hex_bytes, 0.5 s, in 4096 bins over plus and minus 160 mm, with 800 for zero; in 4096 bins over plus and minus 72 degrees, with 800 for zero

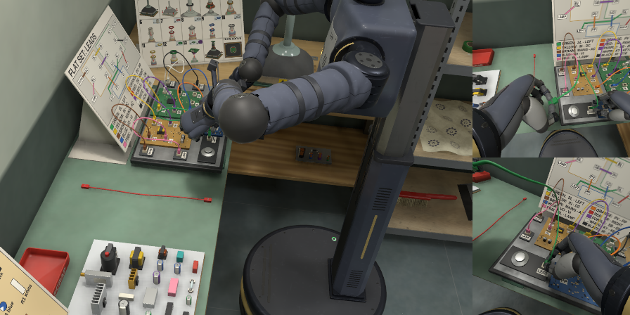R -10 1056 1360, -5 94 -33, -99 -2 11, 0, tips 15 36 124, 17 54 125, 6 45 63, -10 42 56, -22 42 51. L -35 943 1208, 19 84 50, 95 -29 14, 1, tips 18 -34 106, 18 -57 107, 7 -45 62, -10 -43 56, -22 -42 51. Base. Camera 1899, 5 65 76, 100 -7 0

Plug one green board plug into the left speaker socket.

7E280584D7DF803821FFE800800800800800800800800800800800800800800800800800800800800800FFF800800800800800800800800800800800800800800800800800800
